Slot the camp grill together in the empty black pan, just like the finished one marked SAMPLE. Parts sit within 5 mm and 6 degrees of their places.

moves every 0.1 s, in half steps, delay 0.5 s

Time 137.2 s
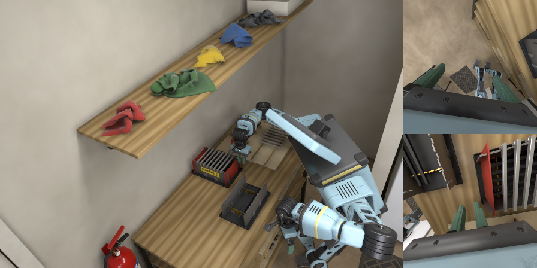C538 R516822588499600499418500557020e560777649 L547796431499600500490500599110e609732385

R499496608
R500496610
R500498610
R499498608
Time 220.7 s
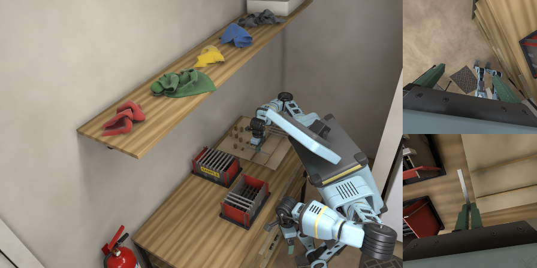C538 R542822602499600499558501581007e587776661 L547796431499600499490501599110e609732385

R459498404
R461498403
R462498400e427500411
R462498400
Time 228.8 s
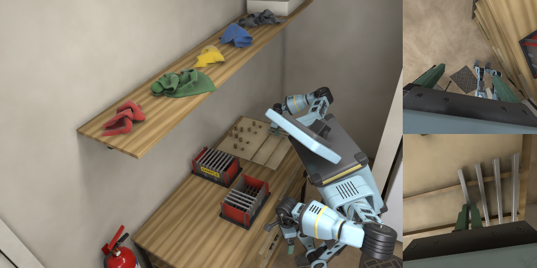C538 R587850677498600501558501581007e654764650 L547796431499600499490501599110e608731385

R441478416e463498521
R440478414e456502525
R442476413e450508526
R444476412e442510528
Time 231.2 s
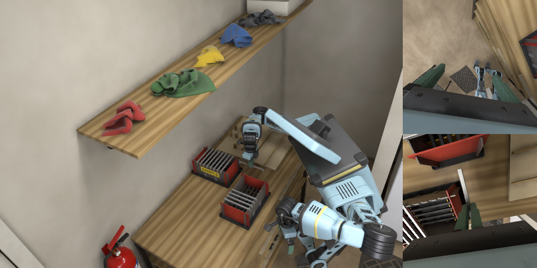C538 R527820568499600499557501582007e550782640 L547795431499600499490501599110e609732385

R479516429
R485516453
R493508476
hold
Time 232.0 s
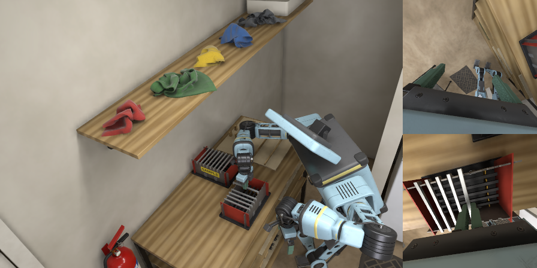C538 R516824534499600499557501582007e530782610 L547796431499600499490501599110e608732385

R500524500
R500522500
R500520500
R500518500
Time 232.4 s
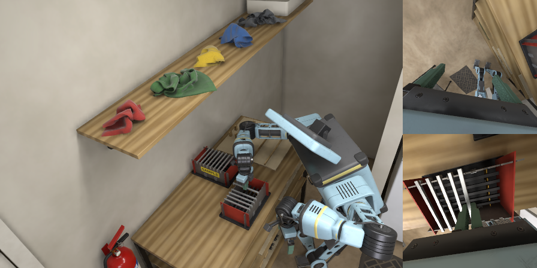C538 R516824534499600499557502582007e530782610 L547796431499600499490500599110e609732385

R500510500
hold
R500502500
hold
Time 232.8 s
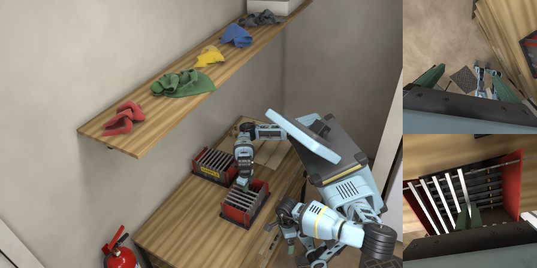C538 R516829534498600499557502582007e531784610 L547796431499600499490500599110e609732385

R500502500500500500510
hold
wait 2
R500496500
R500476500
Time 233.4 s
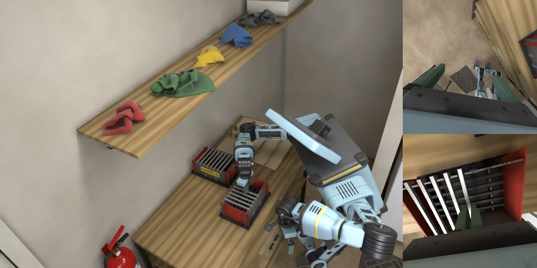C538 R516831534498600499557502582008e531785610 L547796431499600499490500599110e609732385

R499456503500500500504
R503452514
R511462531
R519480558
R526496582
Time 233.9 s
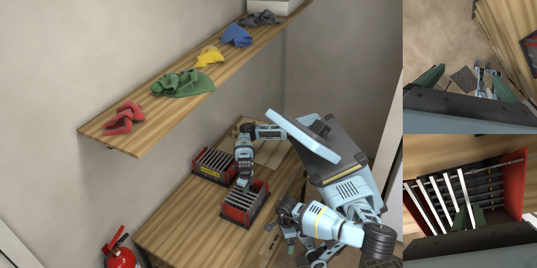C538 R516830534498600499557501582017e531785610 L547796431499600499490500599110e609732385

R531504595
R535506599e561496592
R537506598e570492591
R537506598
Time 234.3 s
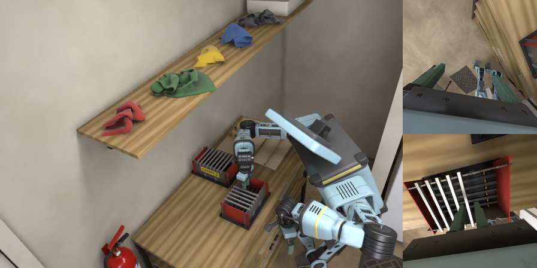C538 R517822537498600499557502582021e531781612 L547796431499600499490500599110e609732385

R539508597
R539510597
R541514596
R541516594
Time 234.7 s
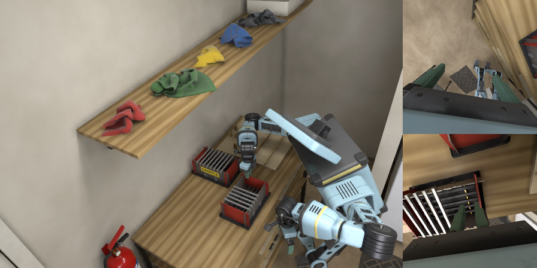C538 R524822560498600499557502582021e547780637 L547796431499600500490500599110e609732385

R541516594
R542516595
R544516594
R546516593
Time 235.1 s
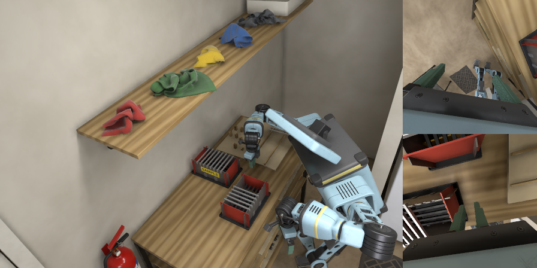C538 R533824581498600499557502582021e568779654 L547796431499600500490500599110e609732385

R548518593e622474505
R549518592
R548516590
R549516592501500497500
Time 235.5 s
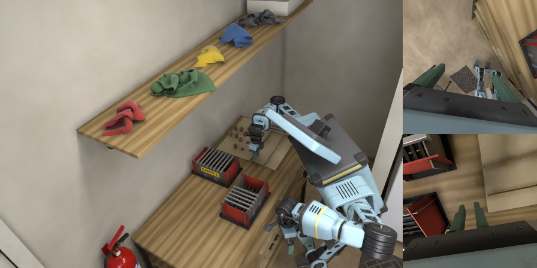C538 R541827600498600499557502582021e589776662 L547796431499600500490500599110e609732385

R551516591e587478476
R553518590e581484473
R552518588e571486471
R555516589e564488471
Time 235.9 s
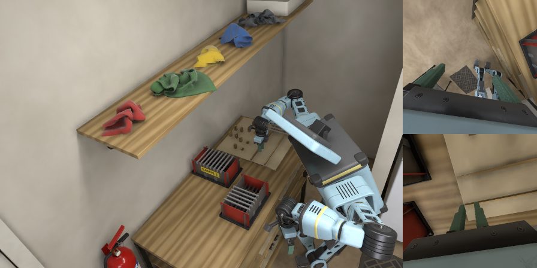C538 R553832623498600499557502582021e623767663 L547796431499600500490500599110e609732385

R555516586e555490471
R555518586e545494474
R558518587e540498477
R558516587e535502480
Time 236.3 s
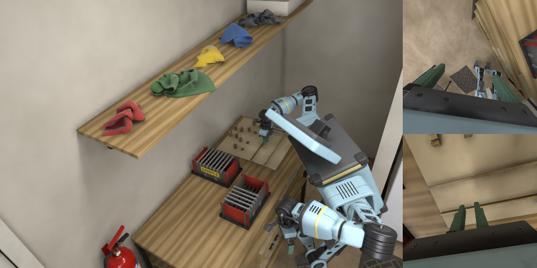C538 R563835641499600499557501582021e637764658 L547796431499600500490500599110e609732385

R556518583
R552518576
R543518560
R532516540502502499500
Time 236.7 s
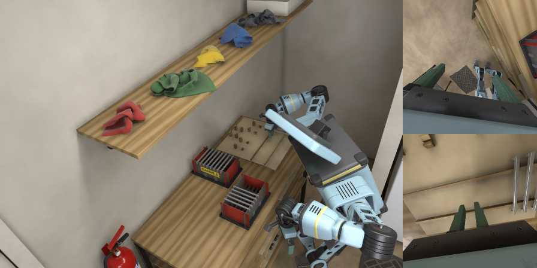C538 R577840662499600499557501582021e652762651 L547796431499600499490500599110e609732385

R514508520
hold
hold
hold
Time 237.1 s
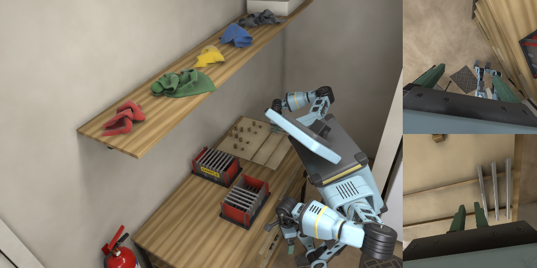C538 R589844680499600499557501582021e656763648 L547796431499600499490500599110e609732385

R501514497501500502500e502510499
R501530497e501518502
R500532500
R498526501
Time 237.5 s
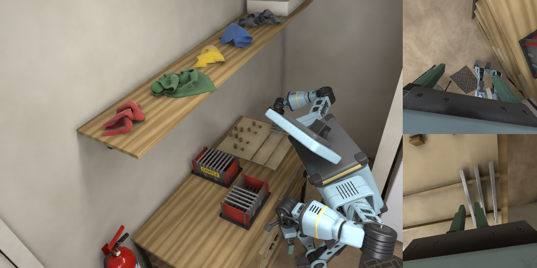C538 R592845684499600500558501582021e656763648 L547796431499600499490500599110e609732385

R500516500
hold
hold
R502498499500500500479
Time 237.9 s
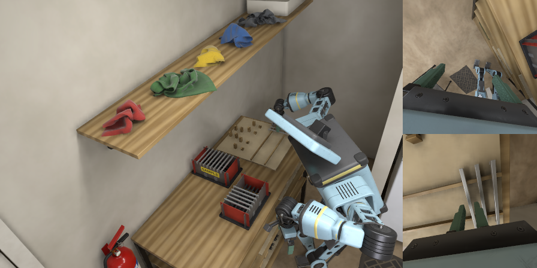C538 R592849684498600500558501582021e656765649 L547795431499600499490500599110e609732385

hold
R500500500
hold
hold
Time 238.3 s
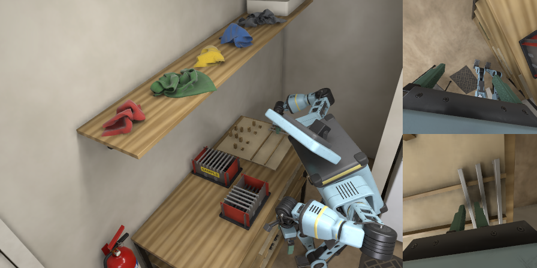C538 R592852684498600500558501582021e655766649 L547796431499600499490500599110e609732385

hold
R500476500
R496454498
R486448483e508486493
R472454463
R456466442
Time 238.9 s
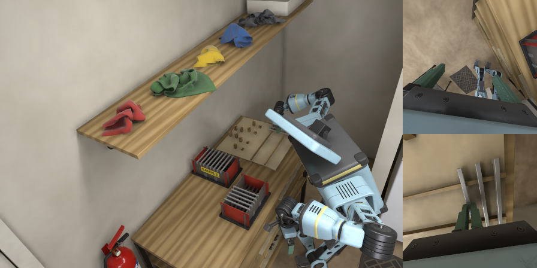C538 R592852684498600501558501582007e655766649 L547796431499600499490500599110e609732385

R444476426
R437478416e470496517
R437478414e468504520
R439478413e461506524
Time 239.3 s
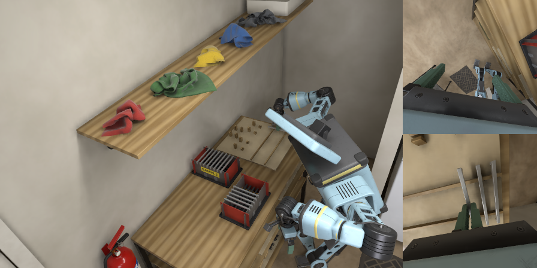C538 R591844682498600500558501582007e657763648 L547795431499600499490500599110e609731385

R442478413e453504527
R444480412e445508529
R445478411e436512529
R445478411e427516530
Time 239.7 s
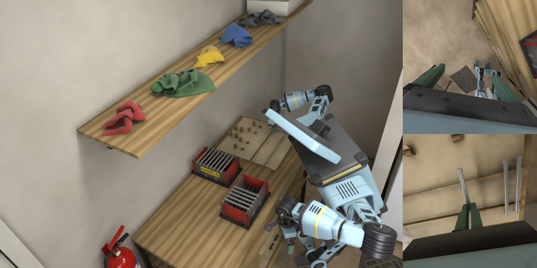C538 R579838667498600501558500582007e653760650 L547796431499600499490501599110e608732385

R446480409e416520529
R448478408e405524526
R450478407
R451478408
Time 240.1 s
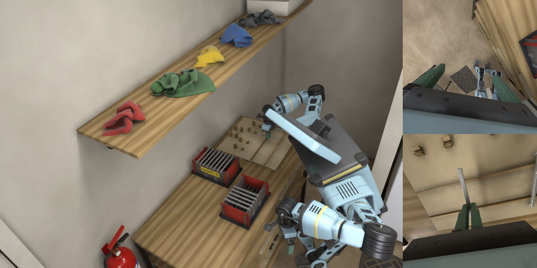C538 R565832645498600501558501582007e639762658 L547796431499600499490501599110e608731385

R452480407
R454480407
R456480406
R455486404
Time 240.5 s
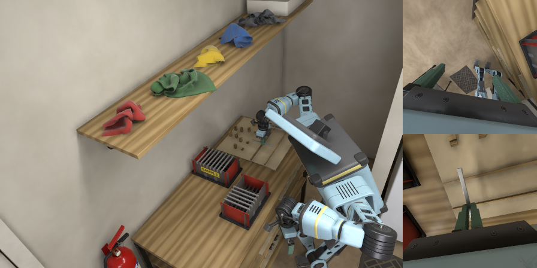C538 R553827624498600500558501582007e618767663 L547795431499600499490501599110e609732385

R457494403e369528452
R459498399
R462498400498498501500
R464498399
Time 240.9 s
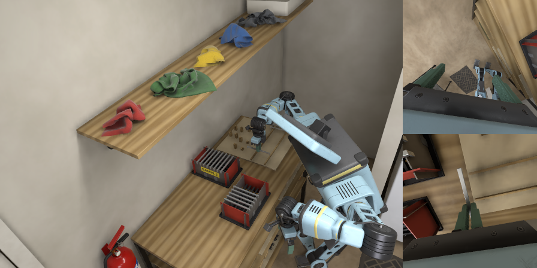C538 R543822604498600500558501582007e589775662 L547796431499600499490501599110e609732385

R464498399
R465498398
R467500397
R469506400e436490412
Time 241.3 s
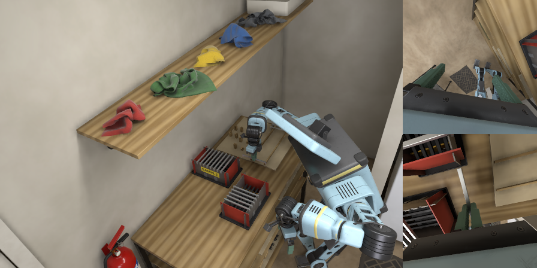C538 R533821582499600500558501582007e561781650 L547796431499600499490501599110e609732385

R474512405498500501500e449478421
R479514427e465488437
R486516451e478502457
R493510476
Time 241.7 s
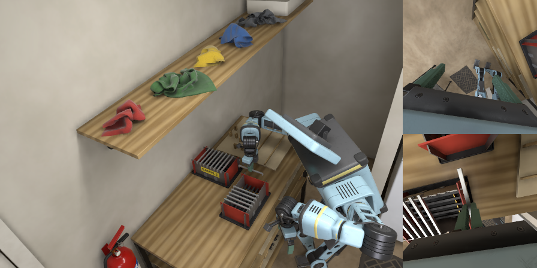C538 R526821562499600500557501582007e546784635 L547796431499600499490501599110e609732385

R499504494
hold
hold
R500508500
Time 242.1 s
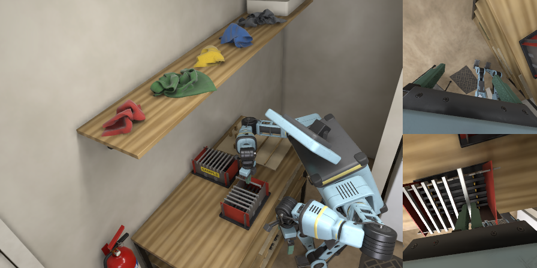C538 R520823541499600499557501582007e533782616 L547796431499600499490501599110e609732385

R503518501
R503524501
R500522500
R500520500
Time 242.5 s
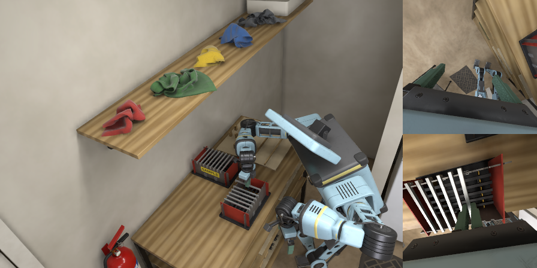C538 R519824539498600499557502582007e533782615 L547796431499600499490501599110e609732385

R500518500
R500510500
hold
hold
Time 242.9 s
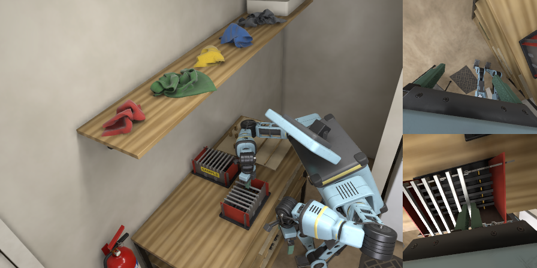C538 R520828539499600499557502582007e533785615 L547796431499600499490500599110e609732385

R500500500
hold
hold
hold
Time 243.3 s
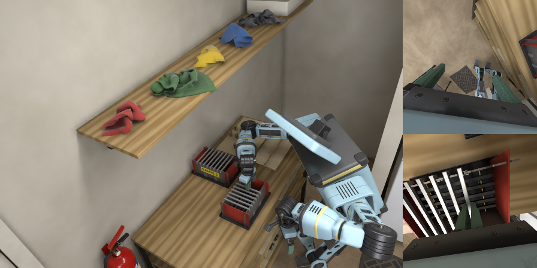C538 R520831539498600499557502582007e533786615 L547796431499600499490500599110e609732385

R500500500500500500510
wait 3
R500492500
R500472500
R501456506500500500504
R505456520
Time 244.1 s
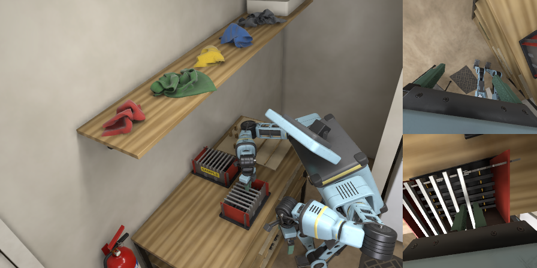C538 R520831539498600499557502582017e533786615 L547796431499600499490500599110e609732385

R511468540
R521488569
R528500590
R532504597
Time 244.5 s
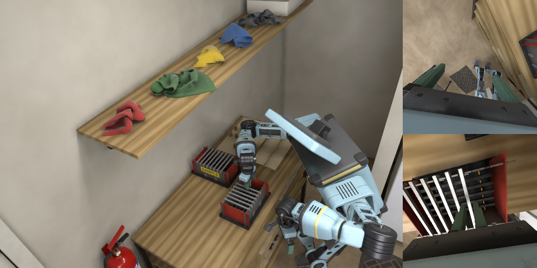C538 R520827539498600499557502582017e533784615 L547796431499600499490500599110e609732385

R534506600
R534506600
R535508599
R537512598502500499500
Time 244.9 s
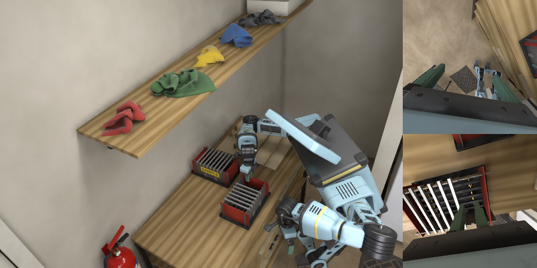C538 R523821550498600499557502582021e537781624 L547796431499600500490500599110e609732385

R539516597
R539516597
R540514595
R541516594
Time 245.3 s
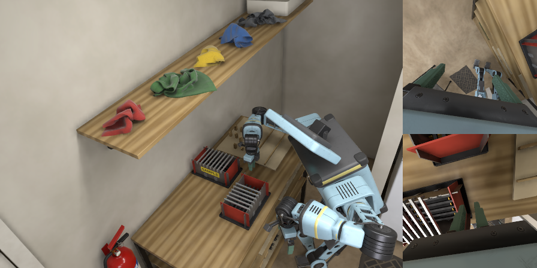C538 R530823573498600499557502582021e554781643 L547796431499600500490500599110e609732385

R544516594
R546516593e626468512
R547516595e625474501
R546514593
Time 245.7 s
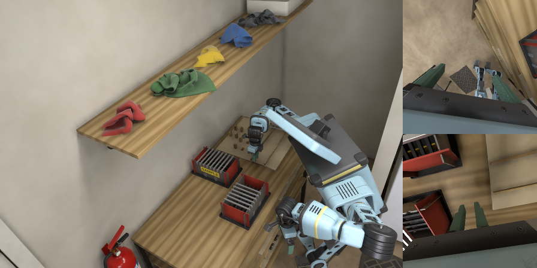C538 R540827597498600499557502582021e585777661 L547796431499600500490500599110e609732385

R548514593
R549516592
R551516591502500499500e586482474
R553516590e578488472
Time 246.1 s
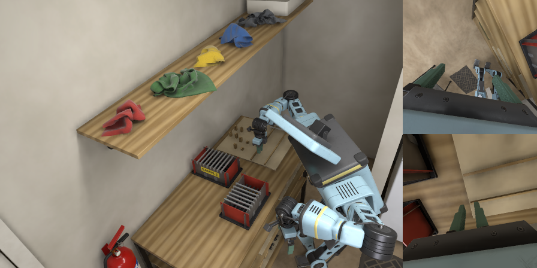C538 R549830615498600499557502582021e607771664 L547796431499600500490500599110e609732385

R553516590e568488471
R556516590e555488471
R556516588e547492473
R558516587e544496475
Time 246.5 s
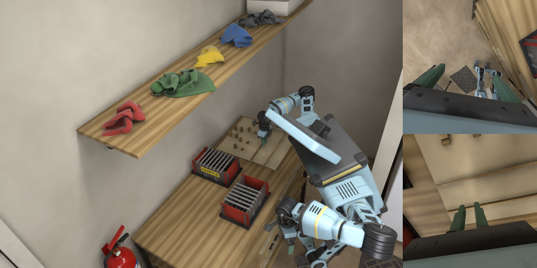C538 R560834636498600499557502582021e631765661 L547796431499600500490500599110e609732385

R558516587e534500479
R558516587e527502483
R559516584e522504485
R560518581e517508490
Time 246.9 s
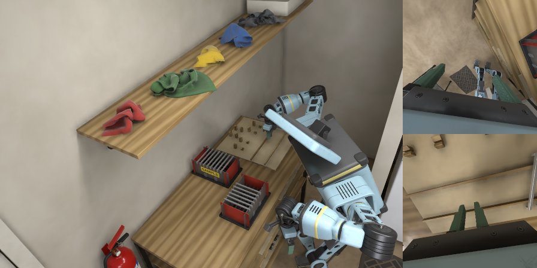C538 R572837656498600500557501582021e646762654 L547796431499600499490500599110e609732385

R555518572e512510493
R541516553e505508497
R526514534e503510501
R512506514
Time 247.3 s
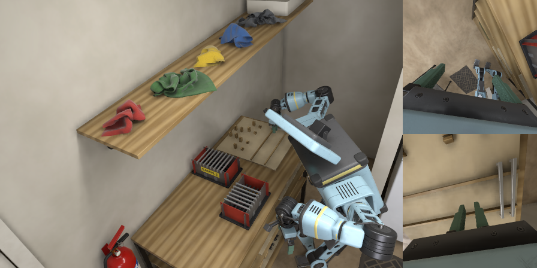C538 R585841675498600500557501582021e654762649 L547796431499600499490500599110e609732385

hold
R500500500
hold
R500506500
